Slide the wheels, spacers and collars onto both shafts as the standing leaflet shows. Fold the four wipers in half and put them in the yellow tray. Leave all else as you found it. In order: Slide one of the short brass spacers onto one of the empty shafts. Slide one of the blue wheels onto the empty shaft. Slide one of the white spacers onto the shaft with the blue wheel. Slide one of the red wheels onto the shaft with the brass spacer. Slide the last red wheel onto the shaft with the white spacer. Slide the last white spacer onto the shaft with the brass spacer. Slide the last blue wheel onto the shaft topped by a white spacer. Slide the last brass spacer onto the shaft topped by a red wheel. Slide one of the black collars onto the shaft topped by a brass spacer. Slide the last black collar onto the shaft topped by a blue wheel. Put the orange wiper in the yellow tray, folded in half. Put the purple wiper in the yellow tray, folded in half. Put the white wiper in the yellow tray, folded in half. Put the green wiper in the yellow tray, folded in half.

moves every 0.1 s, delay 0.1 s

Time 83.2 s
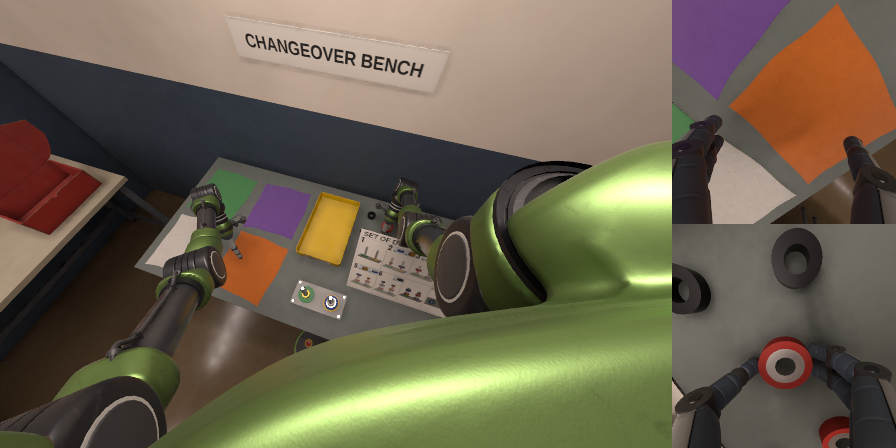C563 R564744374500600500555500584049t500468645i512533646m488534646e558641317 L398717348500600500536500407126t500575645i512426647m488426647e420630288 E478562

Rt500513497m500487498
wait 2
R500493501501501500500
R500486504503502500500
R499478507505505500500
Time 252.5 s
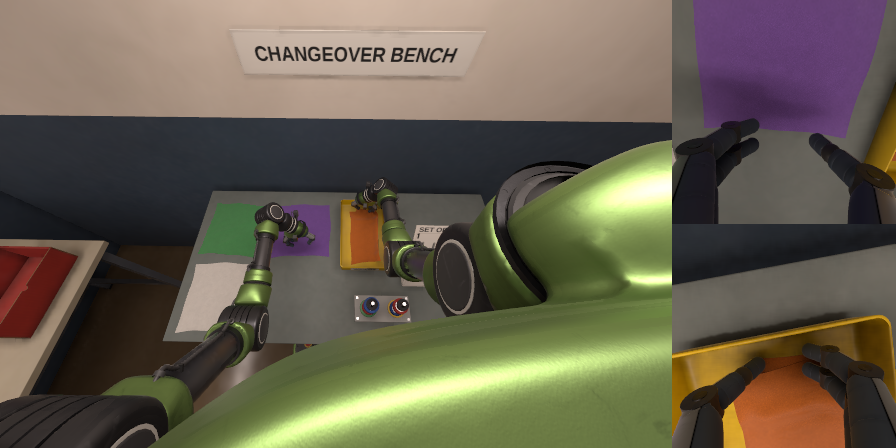C563 R537736396508598519599495488041t500470645i512529647m488528647e548651301 L464720345500600500600500499054t500536646i512465647m488466646e444652260 E478562

R497500497500496501500t500496500i500503500m500509500
R497500497500496501500t500496500i500503500m500509500
R497500498501496500500m500508500
Ri500502500
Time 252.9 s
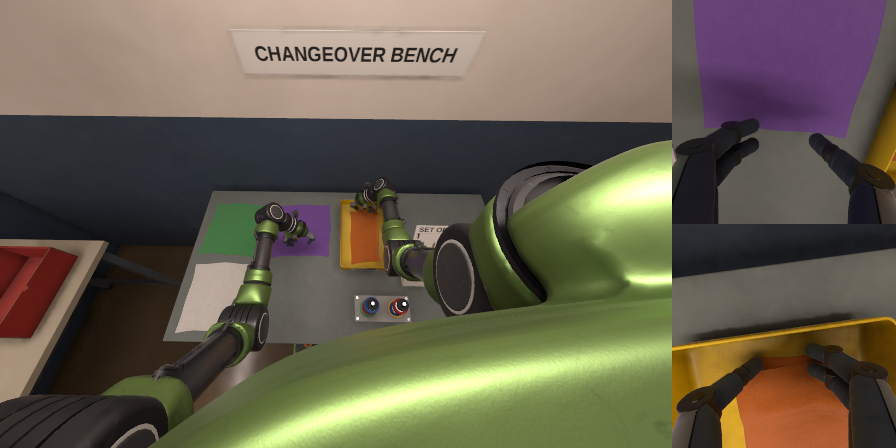C563 R536736395506598520600496493049t500467645i512532647m488535646e548651301 L464720345500600500600500499054t500536646i512465647m488466646e444652260 E478562

hold
Rm500501501
Rt500498500m500500501
Rm500498501
Rm500498501
Rt500500501m500497500
R499500499500500501500t500501500m500497500
Rm500496500
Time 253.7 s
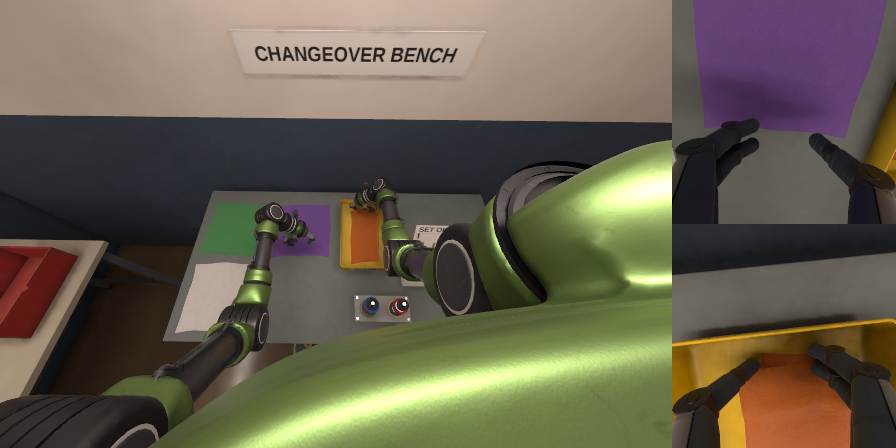C563 R535736395506598520600495494053t500465646i512533647m488537647e548651302 L464720345500600500600500499054t500536646i512465647m488466646e444652260 E478562

Rm500496500
Rm500495500
R500498498500499499500t500498500i500502500m500498500
R501495498500499498500
R502494498500500498500t500502500i500498500m500498500
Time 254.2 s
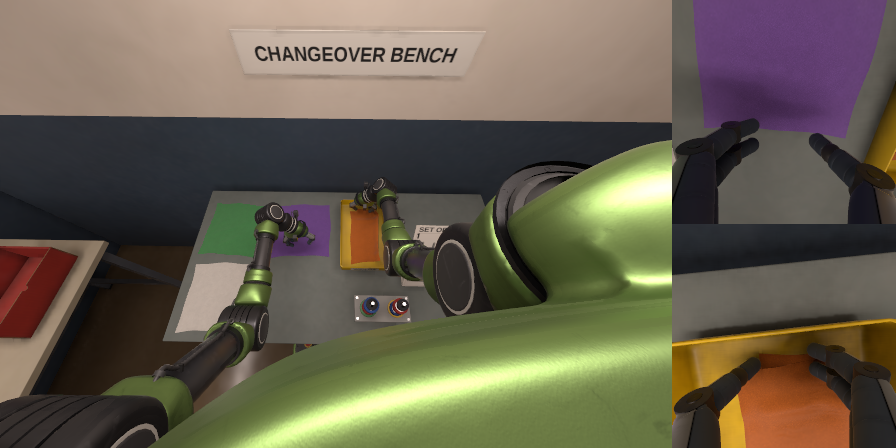C563 R535736395506598520600495495052t500465645i512534647m488534647e547651301 L464720345500600500600500499054t500536646i512465647m488466646e444652260 E478562

R504494499500502498500t500509499i500493499m500494499
R505496500499505498500t500505500i500495500m500495500
R506497501499507498500t500505500i500495500m500495500
R505499501499508499500t500504500i500495500m500496500
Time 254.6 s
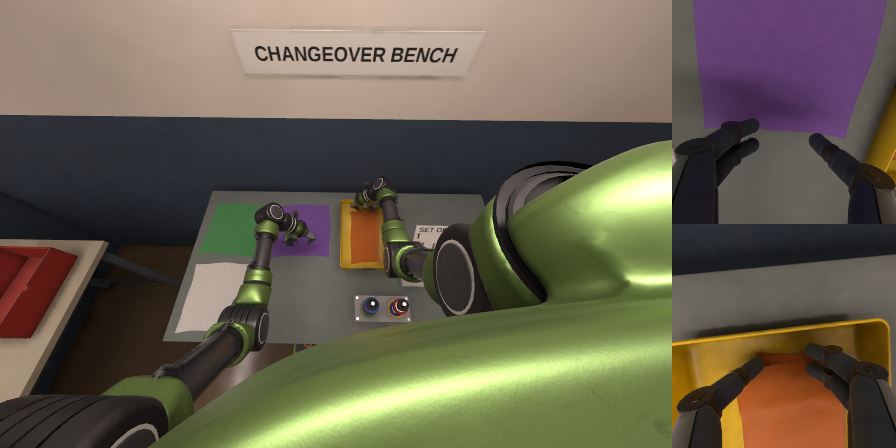C563 R537734395509598519599492492042t500471645i512529646m488530646e547651301 L464720345500600500600500499054t500536646i512465647m488466646e444652260 E478562

R505500500500508499500t500501500i500499500m500499500
R504501500500507499500t500508498i500493499m500493499
R502501499t500501500i500498500m500497500
R500502499t500506499i500494499m500495499
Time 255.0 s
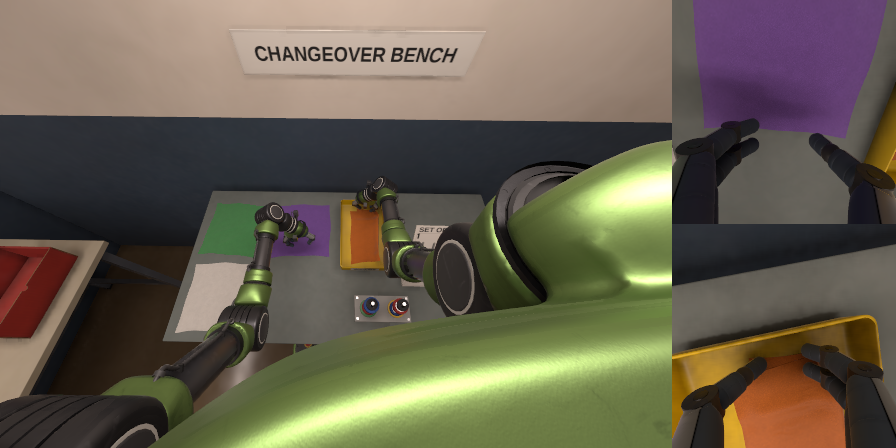C563 R539735395512598518598491483033t500475644i512525646m488526646e547651300 L464720345500600500600500499054t500536646i512465647m488466646e444652260 E478562

R500502499t500498501i500501500m500501500
R500503499
R500503499m500501501
hold
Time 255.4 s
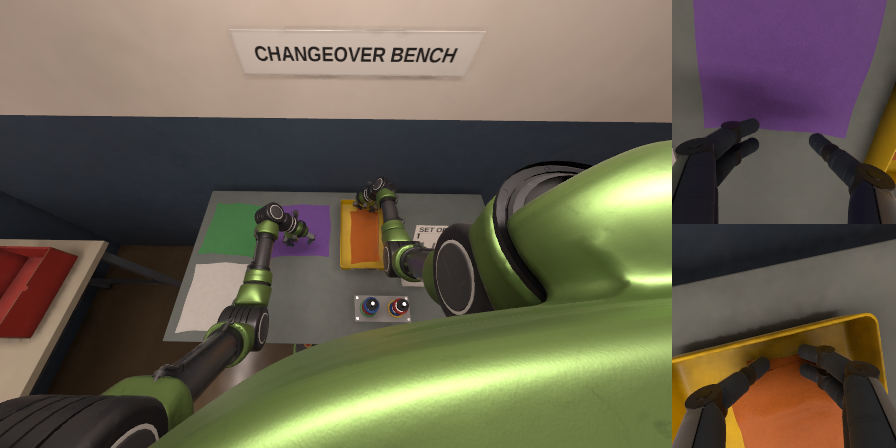C563 R539736396512598517598491482032t500475645i512524646m488525646e547651301 L464720345500600500600500499054t500536646i512465647m488466646e444652260 E478562

R499502498
Rt500498501
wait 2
R499502498500498500500t500495501i500502500m500502500
R498501497501496501500t500492501i500504501m500505500
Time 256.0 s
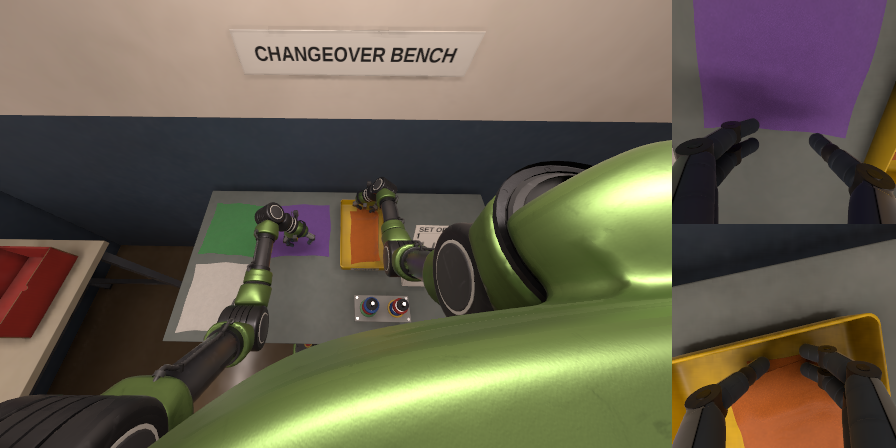C563 R539736396512598518598491482032t500476645i512525646m488525647e547651301 L464720345500600500600500499054t500536646i512465647m488466646e444652260 E478562

R497501497501495501500t500491501
R496501497500494501500t500490501i500503500m500506500
R496502497500495501500t500489501i500503500m500507500
R496502497500495501500t500490501i500503500
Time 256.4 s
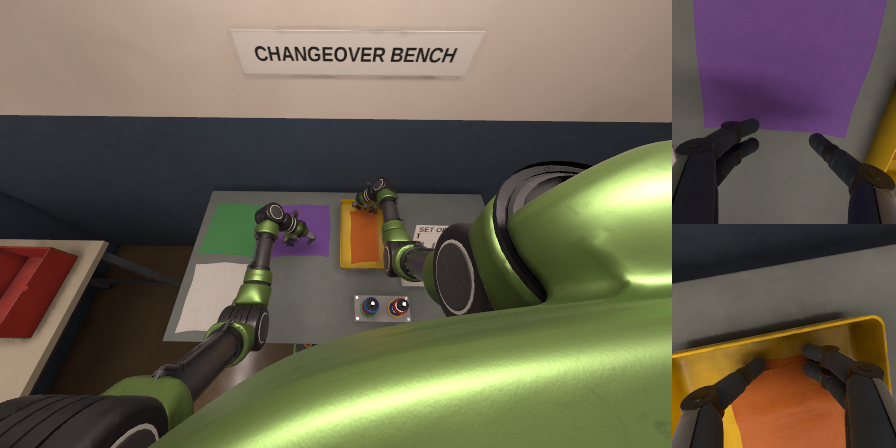C563 R538736396509598519599493488042t500470645i512528647m488530647e548651301 L464720345500600500600500499054t500536646i512465647m488466646e444652260 E478562

hold
R498502497
Rt500497501i500499500m500500499
Rt500504499i500496499m500496499
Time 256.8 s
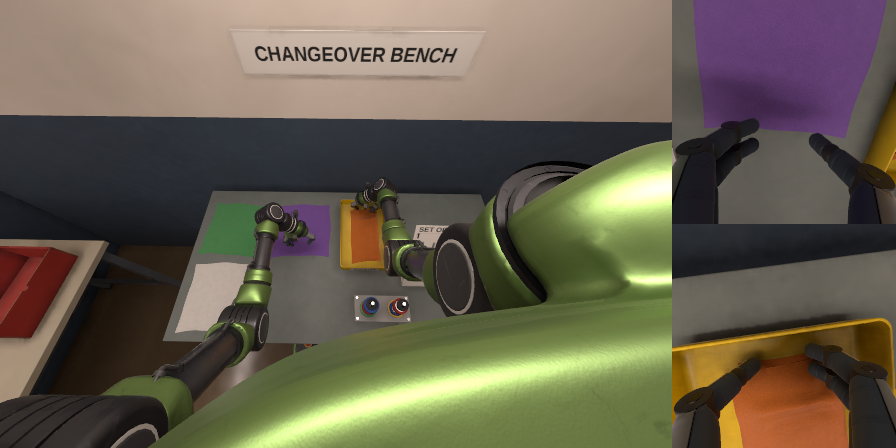C563 R537736396508598520599494491049t500466645i512531647m488534646e548651302 L464720345500600500600500499054t500536646i512465647m488466646e444652260 E478562

Rt500510498i500492498m500492499
Rt500513497i500490498m500490499
hold
R500500498t500505500i500496500m500495500 L500499499
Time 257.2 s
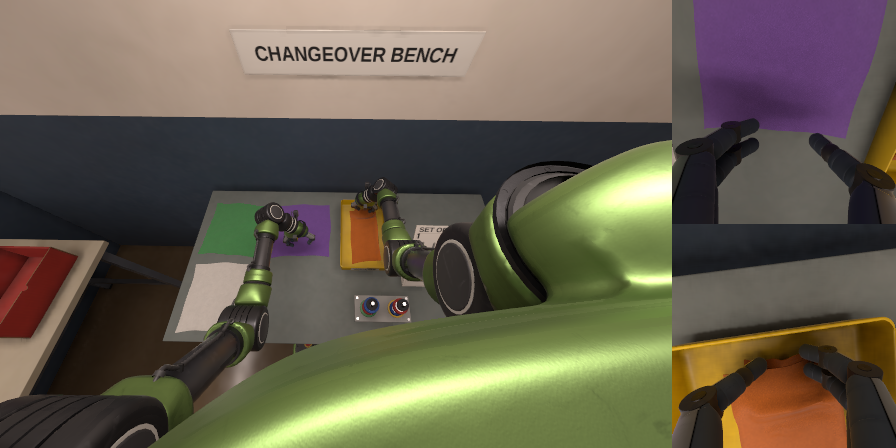C563 R537736395508598519599494491030t500477643i512522645m488526645e548651301 L464720345500600500600500499054t500536646i512465647m488466646e444652260 E478562

Rt500501501
Rt500499502m500499501
Rt500498501i500500501
Rt500498501i500501501m500501501
Rt500494501i500506501m500505501
R499500499500499500500t500491501i500510501m500507501
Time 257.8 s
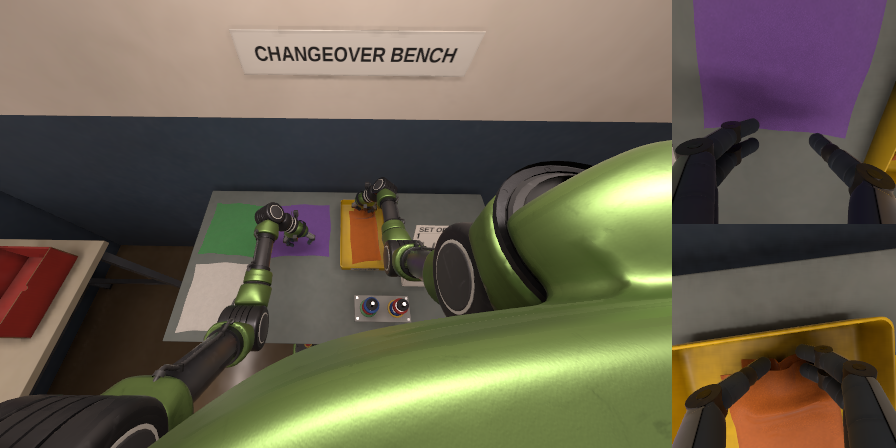C563 R537736395508598519599493491029t500476645i512522646m488524646e548651301 L464720345500600500600500499054t500536646i512465647m488466646e444651260 E478562

Rt500485501i500515501m500513501
R498501499t500490501i500508500m500508501
R498501499t500485501i500510500m500513501
R497501499500499501500i500505500m500508500
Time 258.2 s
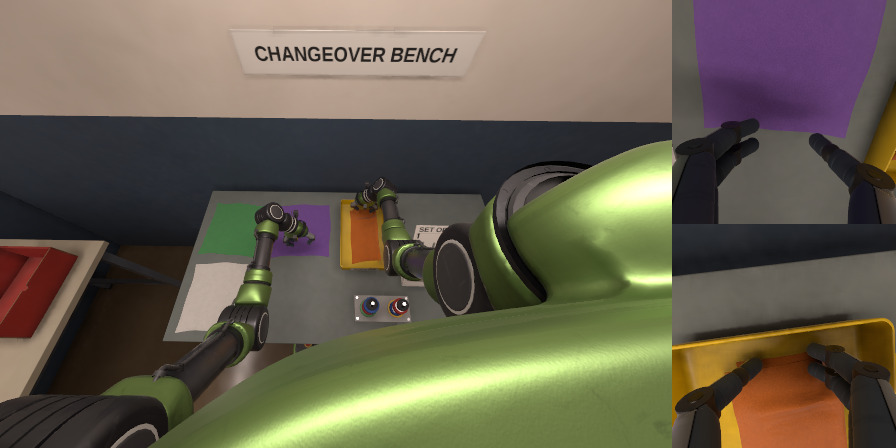C563 R536736396508598520599494492050t500467645i512534647m488534647e548650302 L464720346500600500600500499054t500536646i512465647m488466646e444652260 E478562

Rt500484500i500508500m500512500
R497502499t500486500i500505500m500509499
hold
R498501499501500500500t500492500
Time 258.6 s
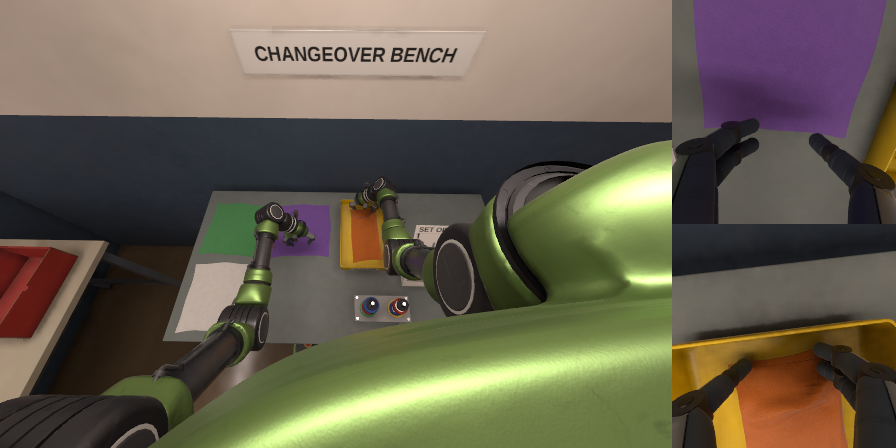C563 R536736396506598520600495493072t500454645i512541647m488545646e548650302 L464720346500600500600500499054t500536646i512465647m488466646e444651260 E478562

Rt500498500i500499500
R499501498t500510500i500493499m500493500
Rt500521498i500486498m500484499
Rt500531495i500480497m500477498
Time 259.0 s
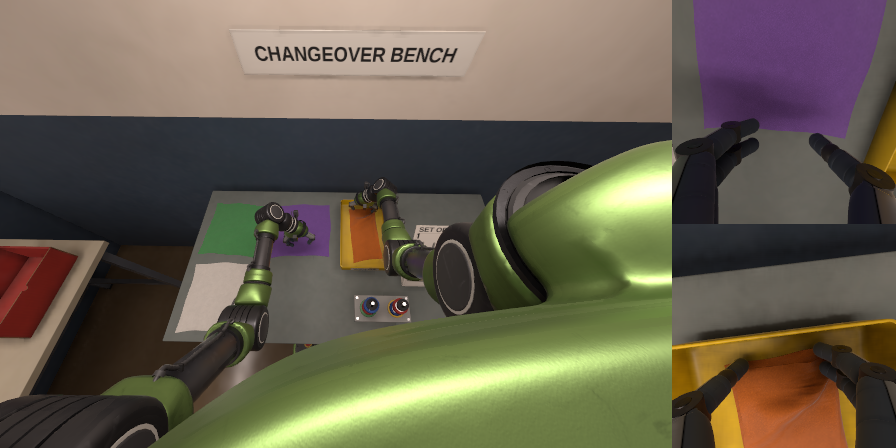C563 R535736396506598520600496493063t500459645i512535646m488541646e548650302 L464720345500600500600500499054t500536646i512465647m488466646e444651260 E478562

Rt500524495i500483497m500481498
Rt500513498i500489499m500487499
Rt500503501i500494500m500493500
Rt500497503i500498502m500497501
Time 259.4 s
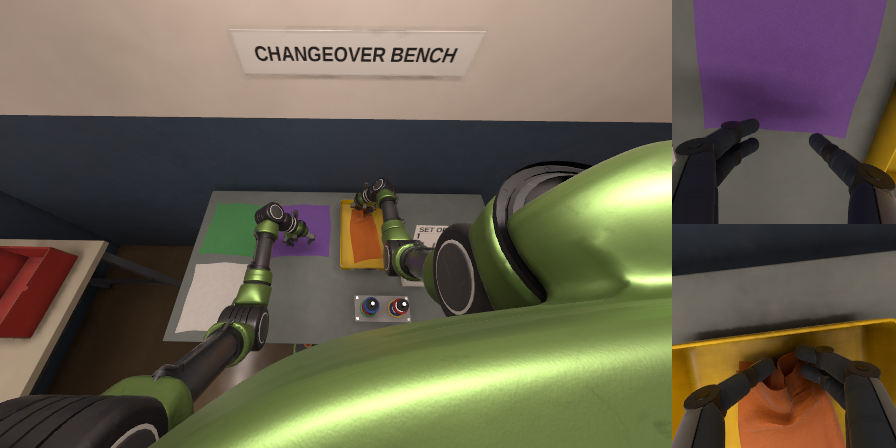C563 R536736395506598520600495493022t500482642i512519644m488523644e547650301 L464720345500600500600500499054t500536646i512465647m488466646e444651260 E478562

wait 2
Rt500499501m500500501
Rt500498501
R499498499i500501500m500501501
R499496499i500501501
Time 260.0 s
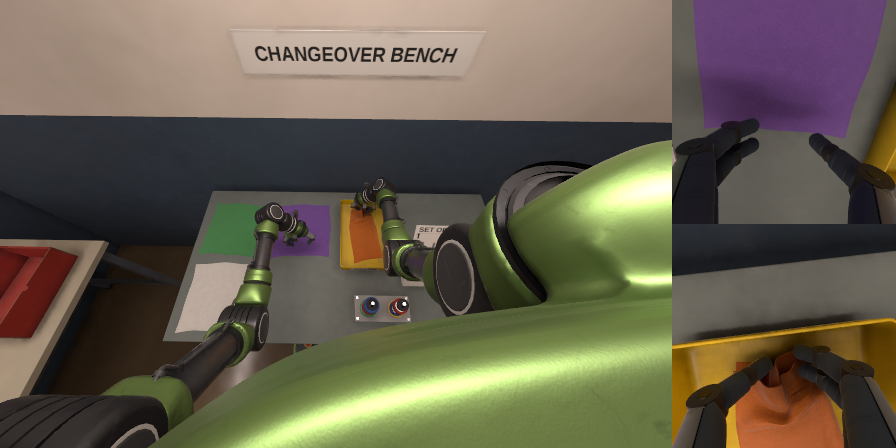C563 R536736396507598520600495493025t500478644i512518646m488523645e548651302 L464720345500600500600500499054t500536646i512465647m488466646e444651260 E478562

R500493499
R500489499500500500500t500499501
R500484498
R499480498t500495501i500508500m500504501
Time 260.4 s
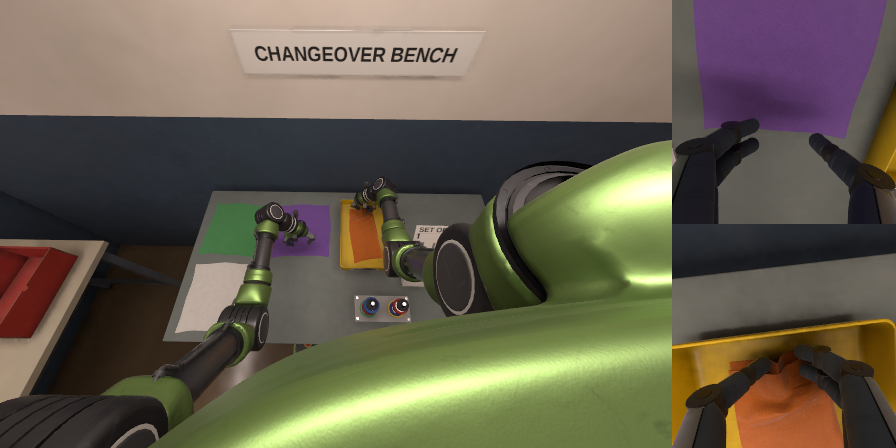C563 R536734395506598520600495493028t500477645i512520646m488523646e548651301 L464720345500600500600500499054t500536646i512465647m488466646e444651260 E478562

R499478498498500499500t500487500i500516500m500512501
R499477499497500498500t500496500i500506500m500503500
R499478497494500497500t500491500i500510500m500508500
R499479495493500496500t500497500i500503500m500503500
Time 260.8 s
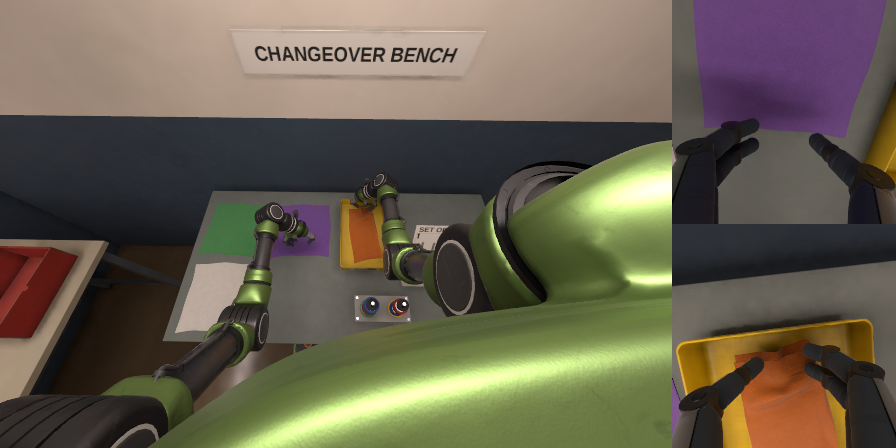C563 R535727395508598518600494493044t500468646i512530647m488530647e547651300 L464720345500600500600500499054t500536646i512465647m488466646e444652260 E478562

R498480492492499495500t500493500i500508500m500507500
R498481489491499495500t500497500i500503500m500503500
R498482486491499495500i500503500m500502500
R497483484491500495500t500501500i500499500
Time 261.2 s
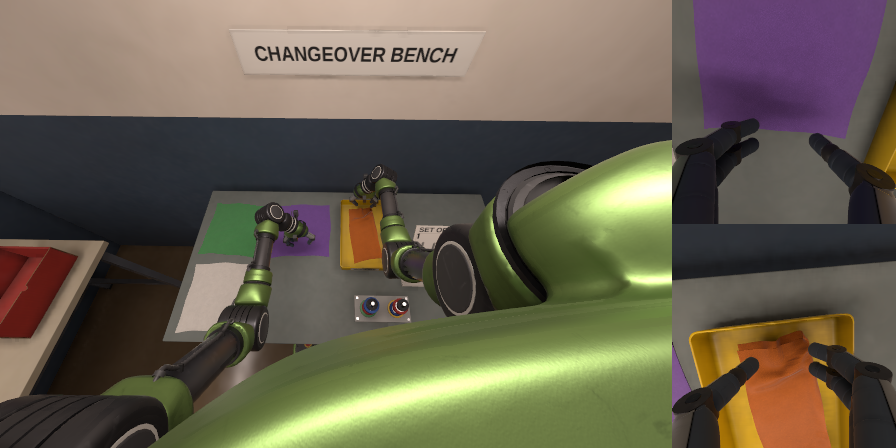C563 R535720392512599509599488495055t500463646i512535647m488535647e546651301 L464720345500600500600500499054t500536646i512465647m488466646e444651260 E478562

R497486485493500496500i500499500
R498490488494500497500
R499494492
R499497496498500499500
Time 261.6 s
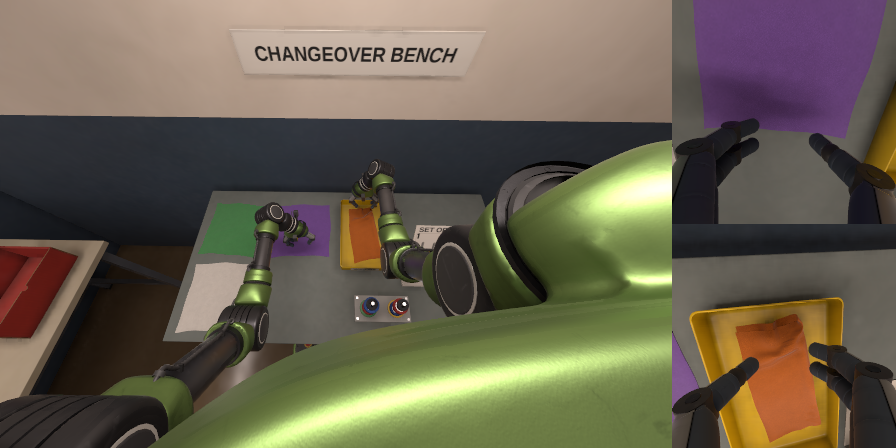C563 R534716388517599500599483496054t500464646i512535647m488535647e545651301 L464720345500600500600500499054t500536646i512465647m488466646e444652260 E478562

hold
hold
R490499500500500501500
R480498501500500502500 L499500498
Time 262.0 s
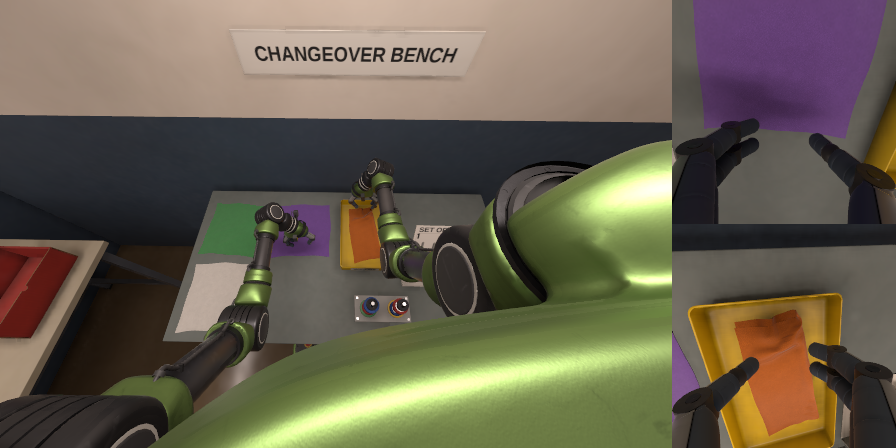C563 R534716387517598499598483496054t500464646i512535647m488535647e545651301 L464720345500600500600500499054t500536646i512465647m488466646e444651260 E478562

R464497502500500504500 L498500498
R453497503500500505500 L497501498
R445498504501500505500 L497501498
R443498505501500505500 L497501498
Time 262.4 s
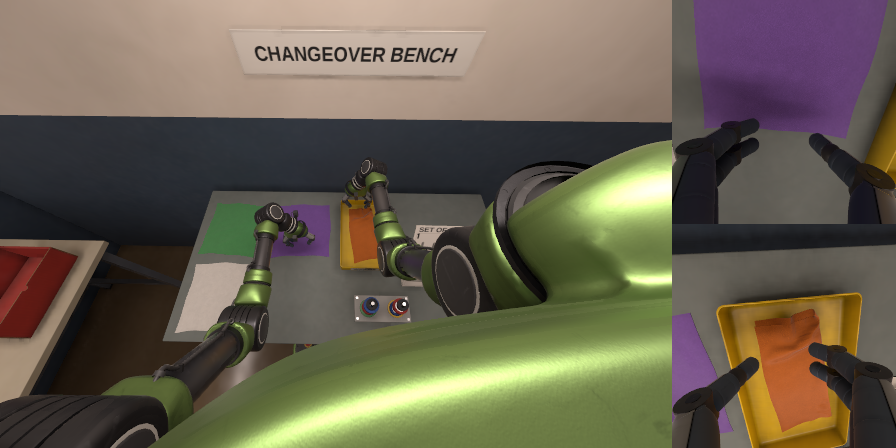C563 R522716389513599499599487496054t500464646i512535647m488535647e542650303 L464720345500600500600500499054t500536646i512465647m488466646e444652260 E478562

R442499504500500506500
R443499504500500506500 L498500498
R443500504500499505500 L498501498
R443502504501499504500 L497501497
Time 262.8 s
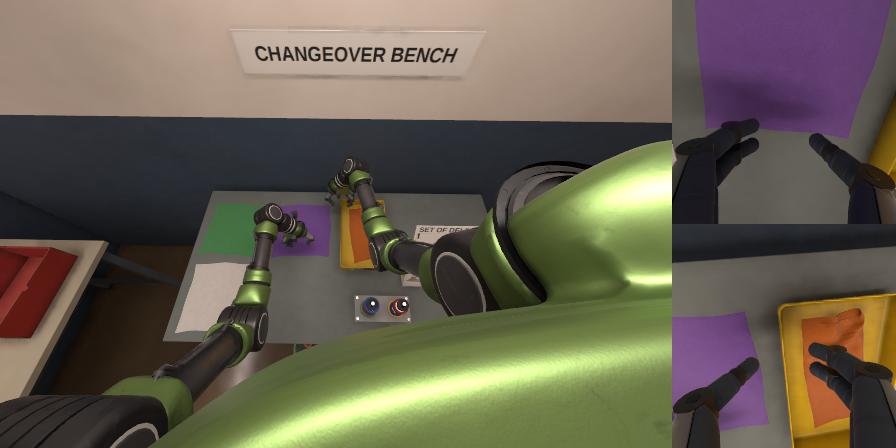C563 R505715391508600499600492496054t500464646i512535647m488535647e538648307 L463720345500600500600500499054t500536646i512465647m488466646e444652259 E478562

R443504503501499503500
R443505503501499503500 L497500497
R443507503500500503500 L498501498
R445508503500500503500 L498501498500501500500
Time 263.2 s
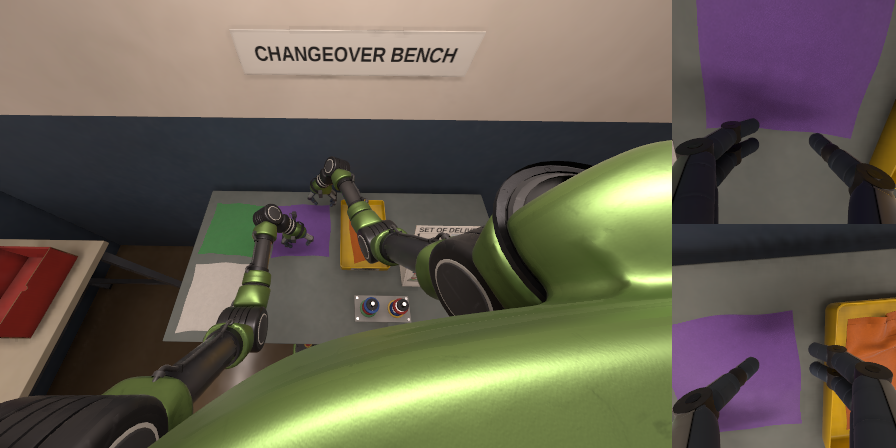C563 R484717393504600500600496498054t500464646i512535647m488535647e528642314 L462721344500600500600500499054t500536646i512465647m488466646e444652259 E478562

R450508502500499503500 L498501498
R457507502501499503500
R467505501
R477504500
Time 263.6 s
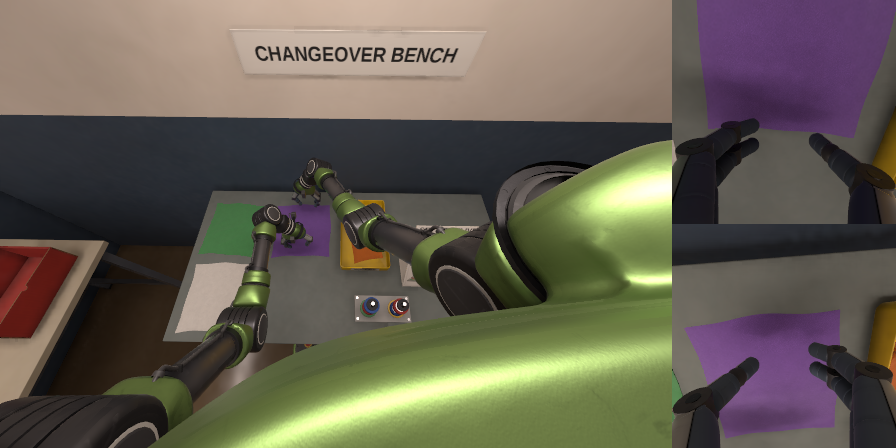C563 R467720395501600500600499498054t500464646i512535647m488535647e519633322 L462722344500600500600500498054t500536646i512465647m488466646e444652259 E478562

R487501499
R494500499500500501500 L500500498
hold
hold
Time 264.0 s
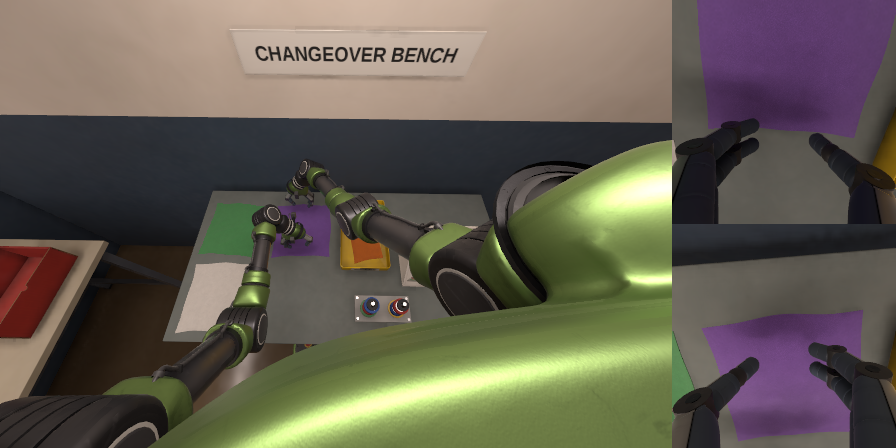C563 R462721395500600500600500498054t500464646i512535647m488535647e516630324 L462722344500600500600500498054t500536646i512465647m488466646e444652259 E478562

hold
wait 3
R502498498 L501498500
hold
hold
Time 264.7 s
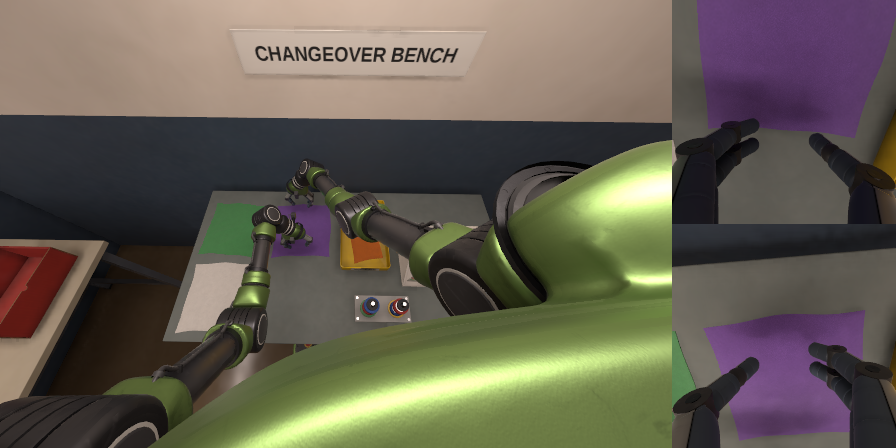C563 R462721395500600500600500498054t500464646i512535647m488535647e517631324 L462722344500600500600500498054t500536646i512465647m488466646e444652259 E478562

hold
hold
R500498498
Re501505499 L500499499e500503501
Re502513496 Le500509501
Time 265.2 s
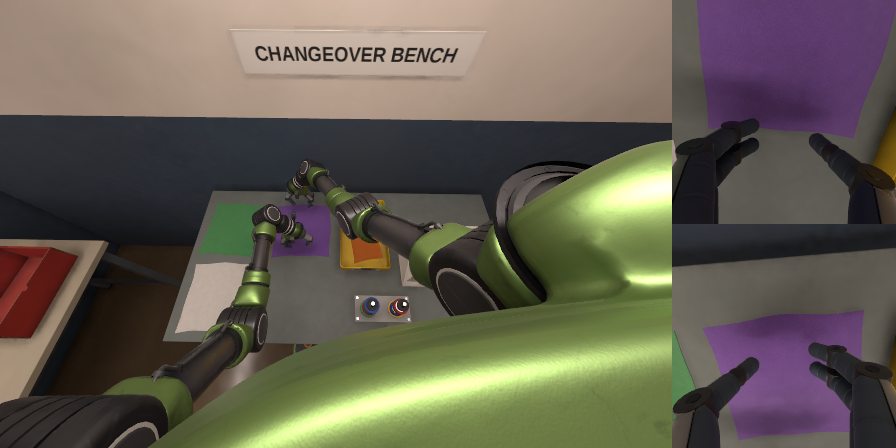C563 R462721395500600500600500498054t500464646i512535647m488535647e517631324 L462721344500600500600500498054t500536646i512465647m488466646e444652259 E478562

R501498498e504521494 Le500515500
Re504526493 Le500519500
Re504528493 L500498499e500521500
Re503529494 Le500523500
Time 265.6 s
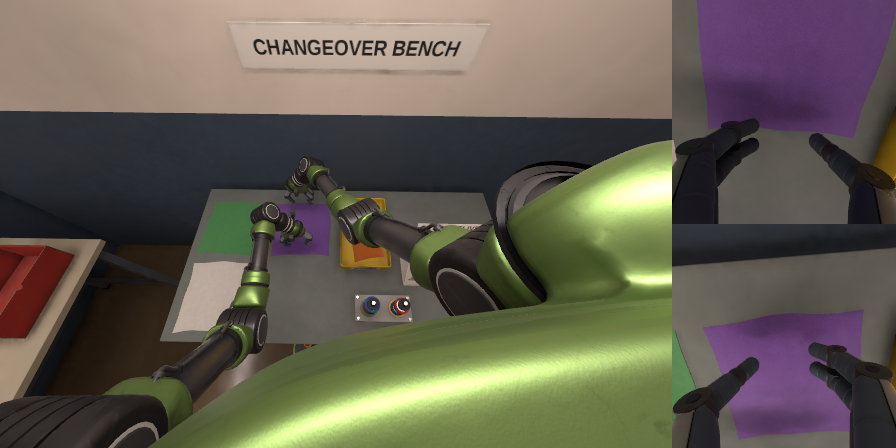C563 R462715395500600500600500498054t500464646i512535647m488535647e518634321 L462716344500600500600500498054t500536646i512465647m488466646e444652258 E478562

Re503529495 L500499499e500524501
Re502527497 Le500523502
R500499499e501524498 Le500521502
R500500499e500519499 Le500517503
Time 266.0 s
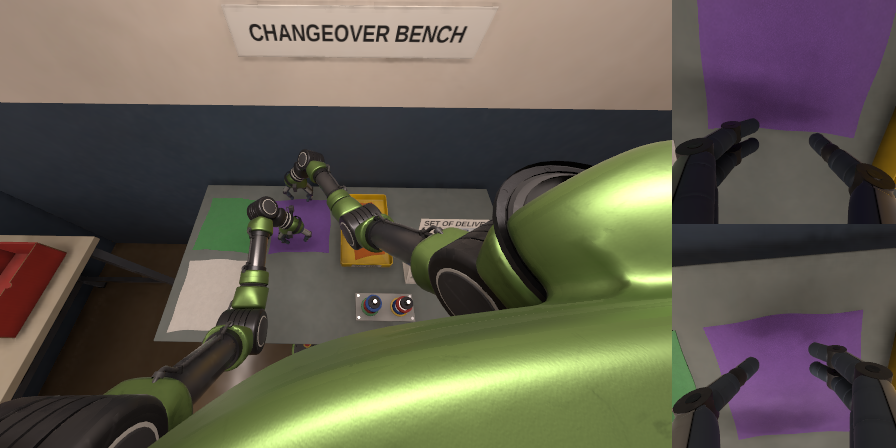C563 R462708395500600500600500498054t500464646i512535647m488535647e519635319 L462708344500600500600500498054t500536646i512465647m488466646e444651258 E478562

Re500513500 L500500499
hold
hold
hold
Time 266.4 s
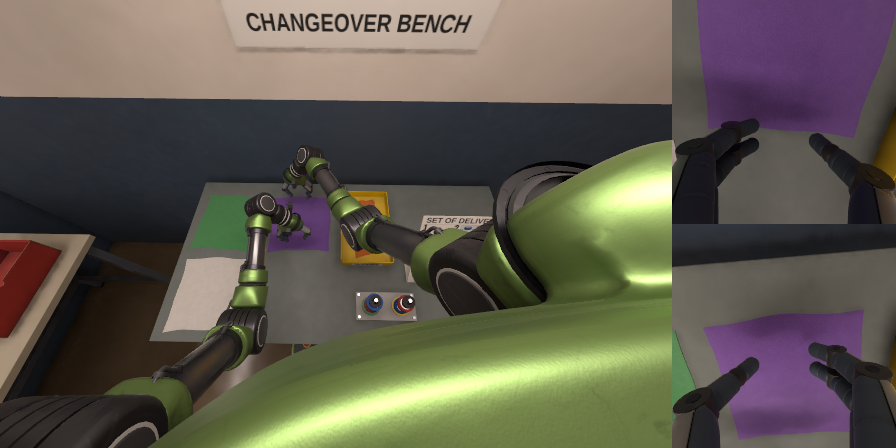C563 R462704395500600500600500498054t500464646i512535647m488535647e520637318 L462704344500600500600500498054t500536646i512465647m488466646e444652258 E478562

hold
R500506500500500499500 L500507501500500501500
R501513502500500498500 L500514502500500502500
R501521503 L501521503
R501525503 L501525503
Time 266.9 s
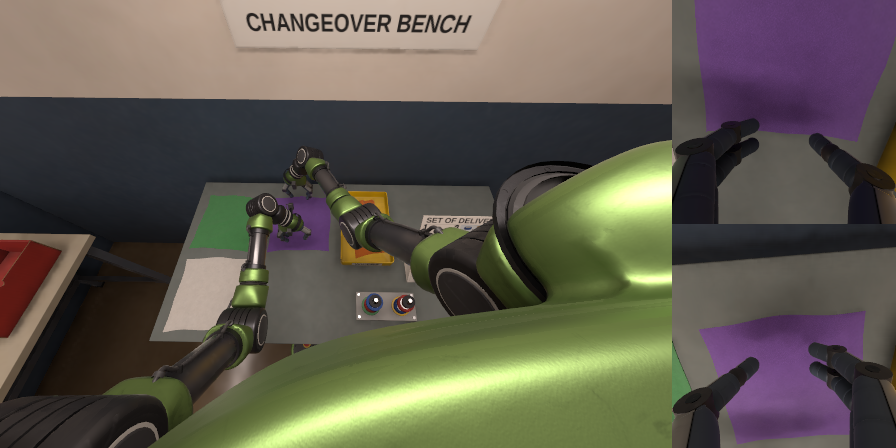C563 R463708396502600500600498498054t500464646i512535647m488535647e519635320 L462708345499600500600501498054t500536646i512465647m488466646e444652259 E478562

R501526501 L500526502
R501524500 L500524500
R501520499 L500520499
R500515499 L500516499
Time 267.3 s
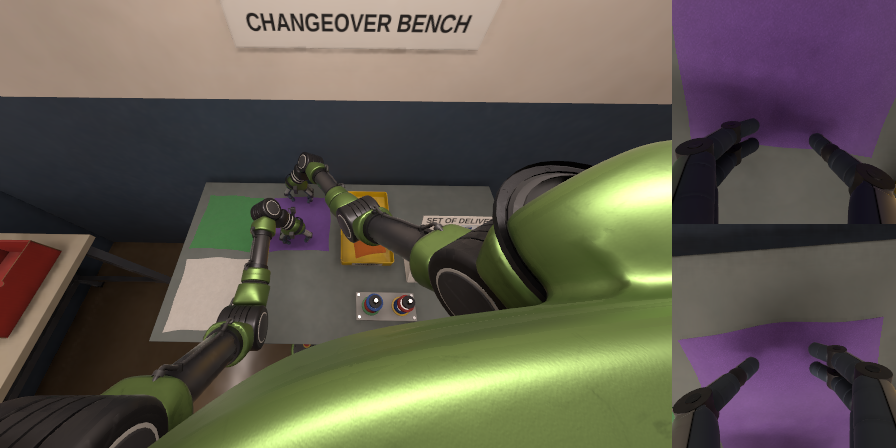C563 R463716397502600500600498498054t500464646i512535647m488535647e517631323 L462716346499600499600501498054t500536646i512465647m488466646e444651260 E478562

R501511499 L500511499
R500506499 L500507499
R501504498 L500504499
R501502498 L500503499
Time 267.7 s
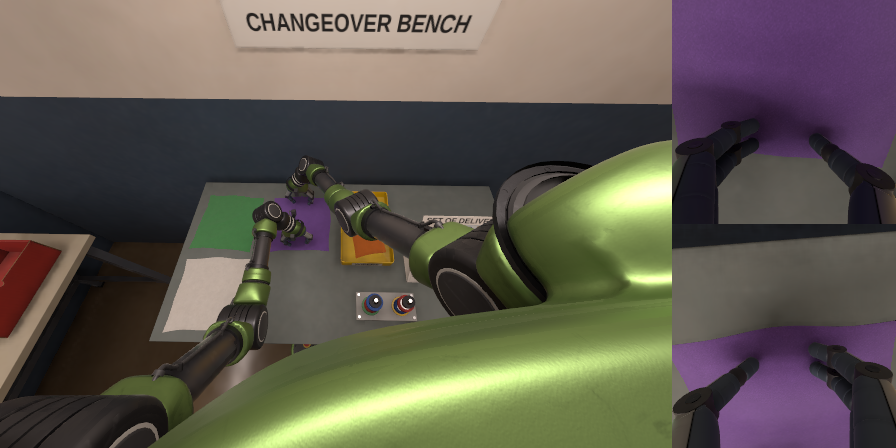C563 R463720397502600500600498498054t500464646i512535647m488535647e516629326 L462720346499600500600501498054t500536646i512465647m488466646e444651260 E478562

hold
hold
hold
R500501498500500499500 L500501499500500501500
Rt500504500i500496500m500496500 Lt500496500i500505500m500504500
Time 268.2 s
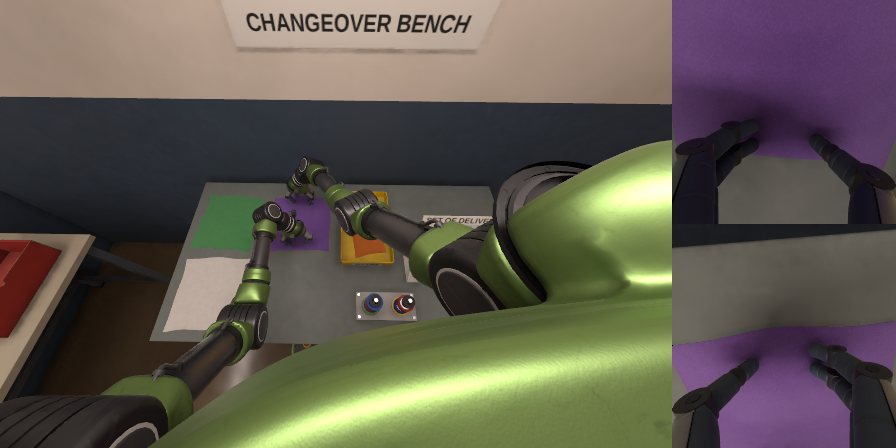C563 R463720397501600500600499498054t500464646i512535647m488535647e516629326 L462720346499600500600501498054t500536646i512465647m488466646e444651261 E478562

Rt500505500i500495500m500495500 L500502499t500495500m500505500
R501501498t500505500i500495500m500495500 Li500505500
Rt500505500i500495500m500495500 Lt500495500i500506500m500505500
Rt500501500i500495500m500495500 Lt500495500m500505500
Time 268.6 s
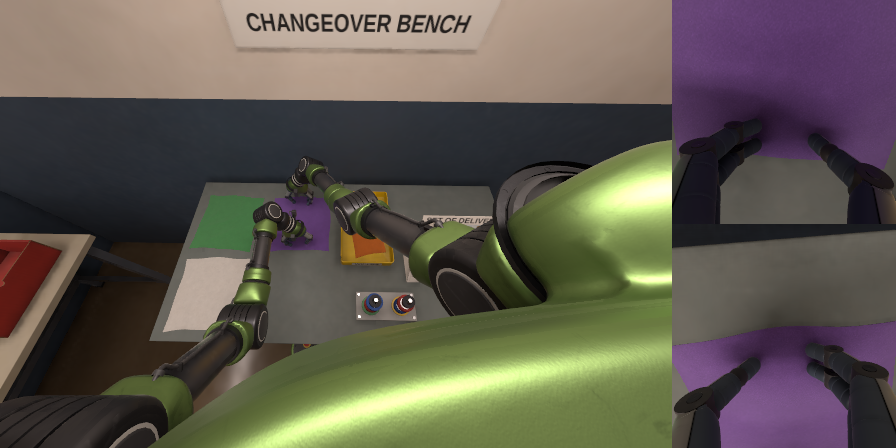C563 R462720397502600500600498498048t500466646i512530647m488531647e515628327 L462720346498600500600502498049t500535646i512468647m488470646e444651261 E478562

Ri500494500m500495500 Li500506500m500505500
Ri500494500m500495500 Lt500494500i500506499m500505500
Ri500495500m500495500 Li500506499m500505500
Rt500501500i500494500m500495500 Li500507499m500505500
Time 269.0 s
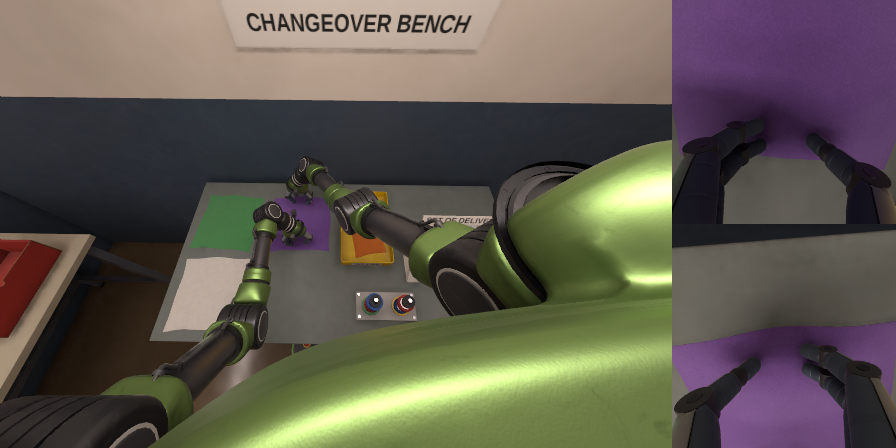C563 R462720397502600500600498498042t500465646i512524647m488525647e515628327 L462720346498600500600502498041t500532646i512472647m488475646e444651261 E478562

Rt500501500i500494500m500495500 Lt500494500i500505500m500505500
Ri500494500m500495500 Li500505500m500505500
Rt500501500i500494500m500495500 Li500505500m500505500
Ri500494500m500495500 Lt500493499i500505500m500505500
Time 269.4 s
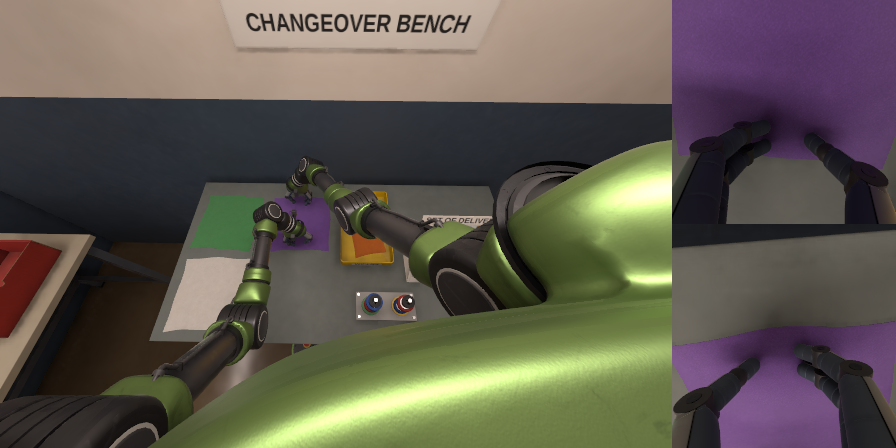C563 R462720397501600500600499498037t500465646i512518647m488520647e515628327 L462720346499600500600501498034t500531646i512478647m488481646e444651261 E478562

Ri500494500m500495500 Li500505500m500505500
Rt500501500i500494500m500495500 Li500505500m500505500
Ri500493499m500495500 Lt500494499i500505500m500505500
Ri500498499m500495500 Lt500494500i500505500m500505500
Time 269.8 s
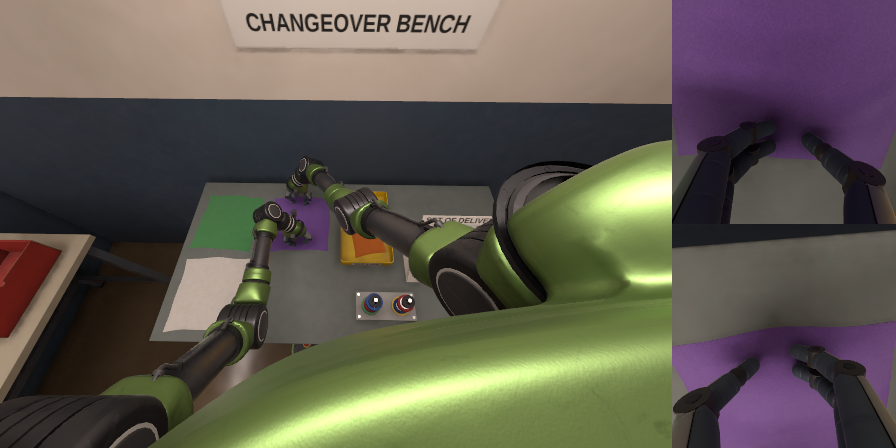C563 R462720397502600500600498498033t500465646i512514648m488514647e515628327 L462720346499600500600501498026t500528646i512484647m488486647e444651261 E478562

Rm500495500 Li500505500m500505500
Rt500499500m500494500 Lt500495500i500505500m500505500
Rt500499500m500494500 Lt500494500i500505500m500506500
Rt500501500m500498499 Li500505500m500507499
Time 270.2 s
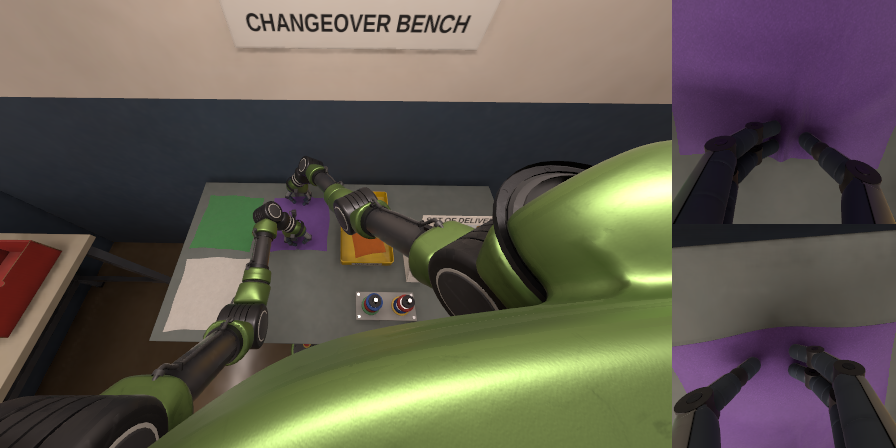C563 R463720397502600500600498498030t500465645i512514647m488511647e515628327 L461720346498600500600502498018t500524646i512489647m488488647e444651261 E478562

Rt500513497i500491496m500490495 Lt500494499i500505500m500502499
Rt500525492i500482492m500482490 Lt500494499i500505500
Rt500505500i500496500m500499500 Lt500494499i500505500
Rt500501502i500501503m500506503 Li500505500
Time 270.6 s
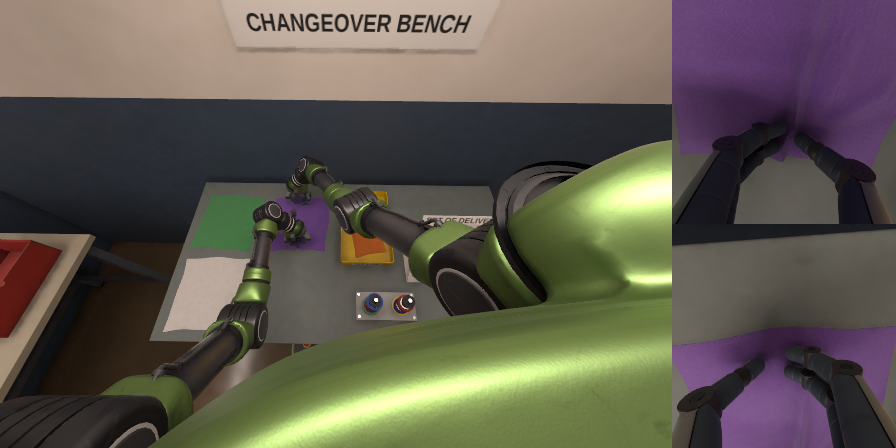C563 R463720397502600500600498498004t500480642i512503642m488500642e515628327 L462720346498600500600502498010t500519646i512494647m488489647e444651261 E478562

Rt500496504i500504504 Lt500495500i500501500
Rt500500502i500499502 Lt500496500
Rt500502501i500497501 Lt500496500
Rt500503501i500497501 Lt500495500
